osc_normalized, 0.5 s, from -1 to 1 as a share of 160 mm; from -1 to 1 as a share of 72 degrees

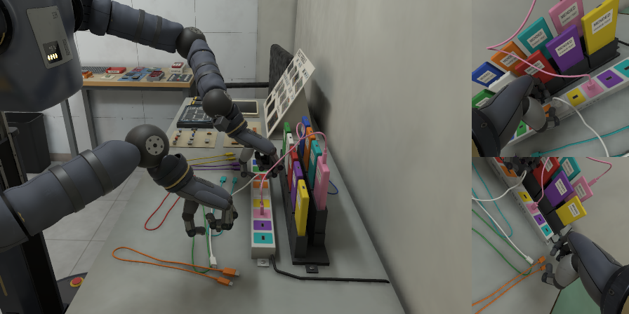R 472 -221 823, 4 -15 -99, 94 34 -1, 9, tips 17 29 106, 18 63 107, 6 43 74, -10 41 66, -21 39 59. L 573 27 810, 4 -12 -99, -100 1 -4, 13, tips 18 -27 106, 18 -66 107, 6 -43 74, -10 -40 65, -21 -39 59. Base. Camera 536 -781 1265, -3 90 -44, 100 4 1

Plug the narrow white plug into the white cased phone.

[0.029, 0.014, -0.161, -0.010, -0.011, -0.070, 0.85, 0.001, 0.015, 0.006, -0.005, 0.027, 0.009, 0.000, 0.000, 0.000, 0.000, 0.000, 0.000, 0.000, 0.002, 0.007, -0.215, 0.239, 0.384, 0.015, -0.033, 0.004, 0.76, 0.000, 0.000, 0.000, 0.000, 0.000, 0.000, 0.000, 0.000, 0.000, 0.000, 0.000, 0.006, 0.000, 0.000, 0.000, 0.000, 0.000, 0.000]
